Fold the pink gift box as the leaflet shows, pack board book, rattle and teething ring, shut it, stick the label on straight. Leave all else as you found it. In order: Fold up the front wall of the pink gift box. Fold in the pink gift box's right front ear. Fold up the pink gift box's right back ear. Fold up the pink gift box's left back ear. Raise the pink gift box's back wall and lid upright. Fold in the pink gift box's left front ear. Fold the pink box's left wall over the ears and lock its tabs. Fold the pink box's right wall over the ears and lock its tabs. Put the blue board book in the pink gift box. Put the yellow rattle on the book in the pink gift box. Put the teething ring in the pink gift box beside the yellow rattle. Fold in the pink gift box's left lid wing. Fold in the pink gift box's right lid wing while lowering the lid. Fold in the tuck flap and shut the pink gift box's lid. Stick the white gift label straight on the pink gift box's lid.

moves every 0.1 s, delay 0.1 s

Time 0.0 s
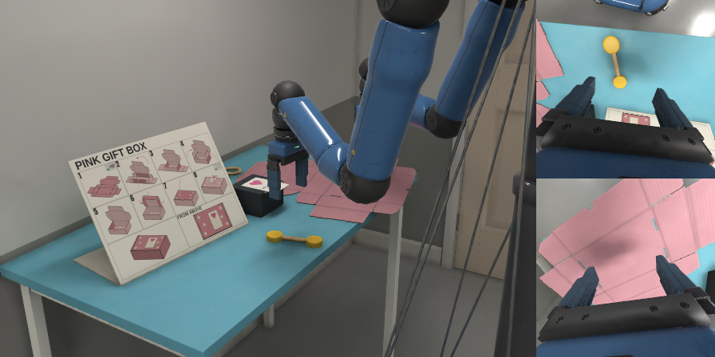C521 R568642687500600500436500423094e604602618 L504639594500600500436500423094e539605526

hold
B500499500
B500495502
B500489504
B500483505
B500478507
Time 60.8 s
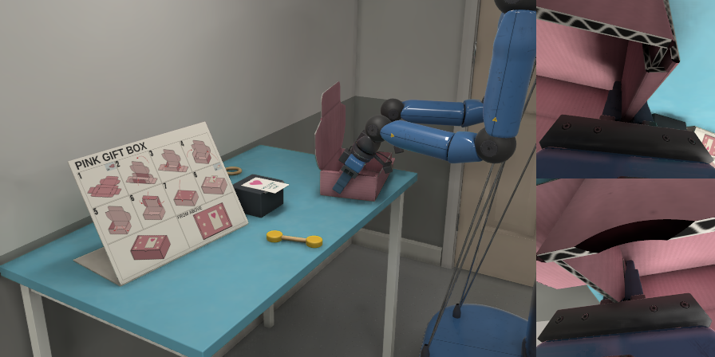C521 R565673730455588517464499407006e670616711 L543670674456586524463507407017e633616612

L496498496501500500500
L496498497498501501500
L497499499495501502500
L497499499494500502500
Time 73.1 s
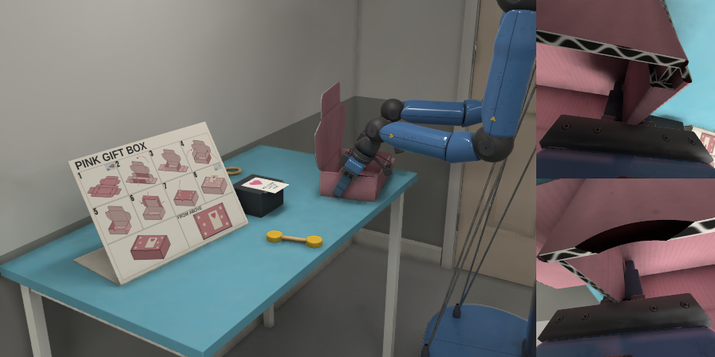C521 R565673729455588517464500407006e669616711 L543672672455588518464501407014e631616613

hold
R502514500500499500510 L497518499501501502504
R502513500500499500506
R503512500501499500520 L497517499
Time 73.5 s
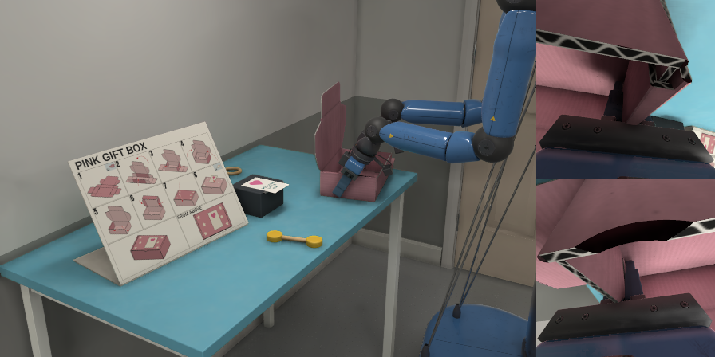C521 R565673729455588517464500407006e669616711 L543672672455588518464501407014e631616613

R503510501 L497516499
R503506501500500499500 L497515499
R503493501498500495500
R503476500497499492500 L497515499502501502504
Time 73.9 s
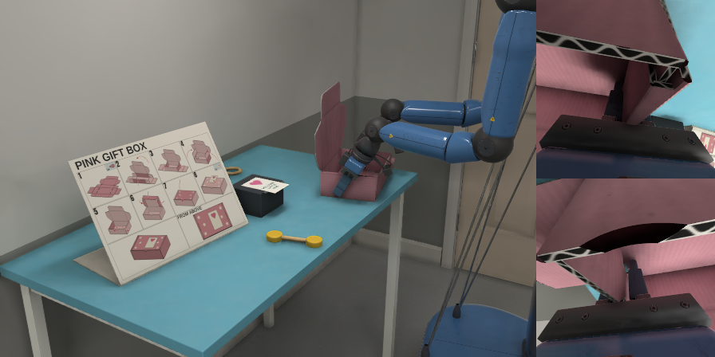C521 R565673729456588517465500407022e669616711 L543672672455588517464500407014e631616613

R499460499497498491500
R500456501496498488494
R506466514495499486500
R513482530495500486500
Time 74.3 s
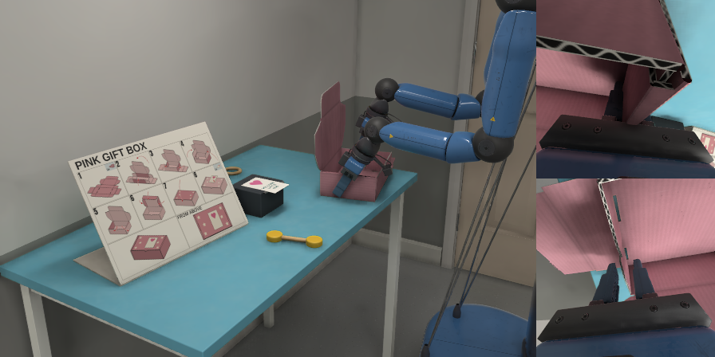C521 R567658729469594511466500406026e662616712 L543672672456588518464501407014e631616613

R517499539495500489500
R518511542494499492494
R517519542493499495500
R516523540492500497495
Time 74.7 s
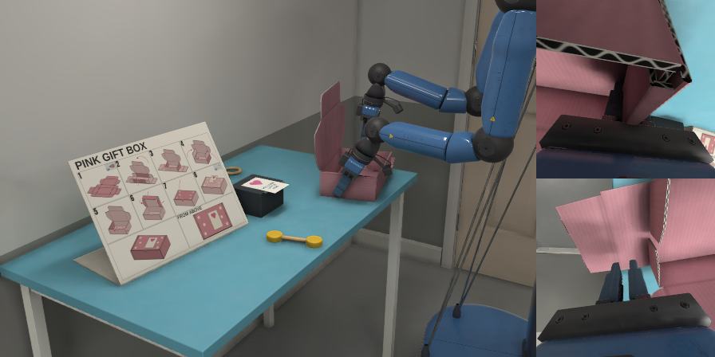C521 R574656745484599503467497406014e656614717 L543672672456588518464501407014e632616613

R515525538492500497500
R515526537492500498497
R513528533492500499500
R510531526494500499497
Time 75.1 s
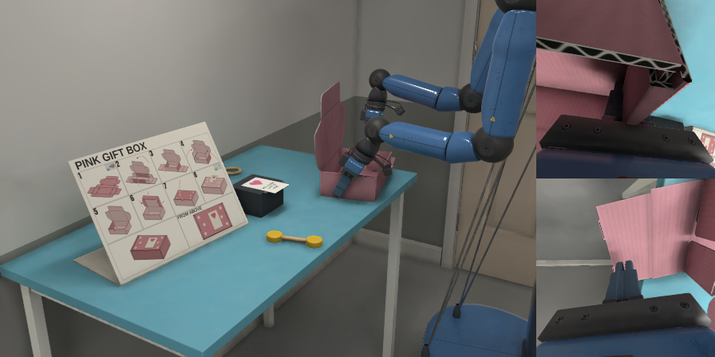C521 R582666762488599490467486407002e655613724 L543672672456588518464501407014e632616613

R503532512497500499500
R498530499
R495516491
R494501488
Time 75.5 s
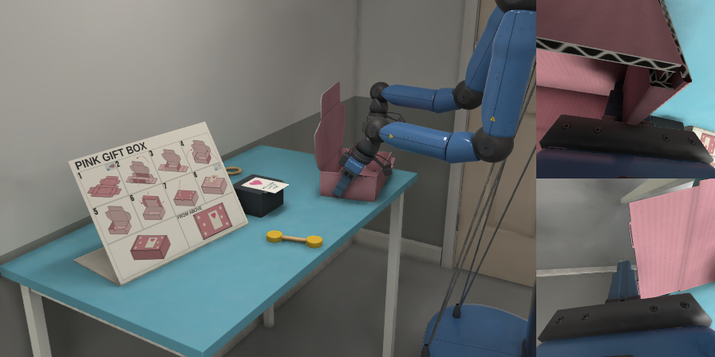C521 R585679768489598483467480408000e652612728 L543672672455588518464501407014e632616613

R495489491499500500500
R495481493496500501500
R494477488490499503500
R491476482484499505500
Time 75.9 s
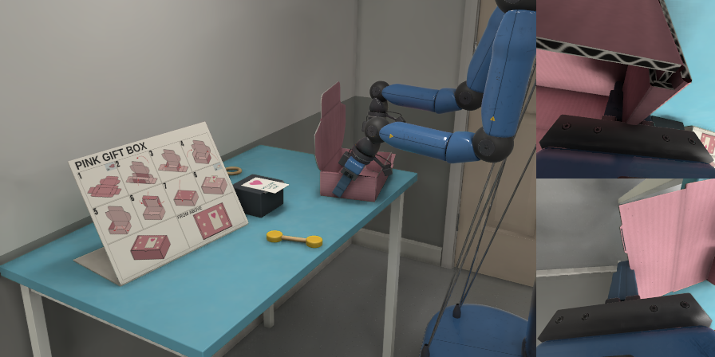C521 R584675765488598481467478408000e653612727 L543672672455588518464500407014e631616613

R489479476482500506500
R488484473482500506500
R489497476482499506500
R491510482482499506510
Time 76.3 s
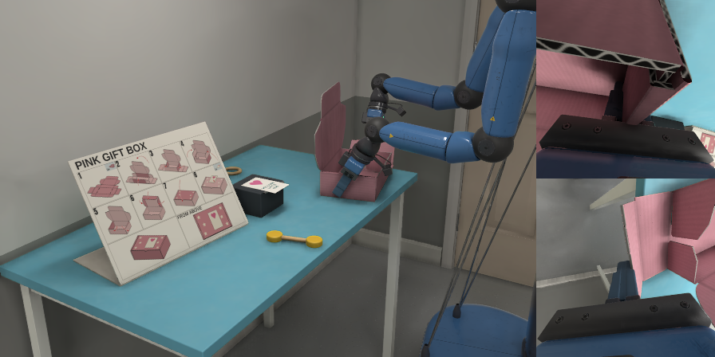C521 R581665756479589458470454416000e653612729 L543672672455588518464500407014e631616613

R493518487482500506508
R494525488482500505520
R495513493483500506500
R496501494484501507524
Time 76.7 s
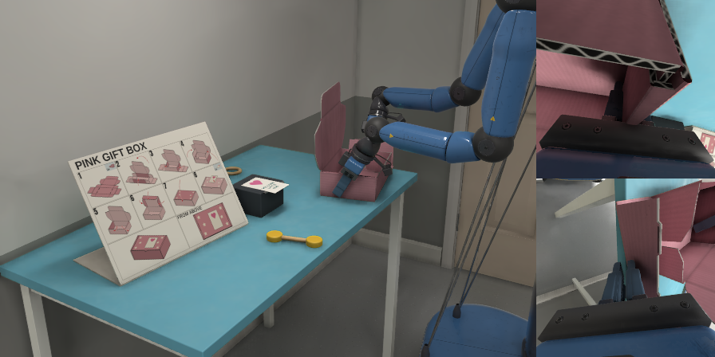C521 R579671751473572437476431432010e650610734 L543672672455588518464500407014e631616613

R496496493484502507500
R495495491484501506530
R495495489484501506500
R494496488485501506500
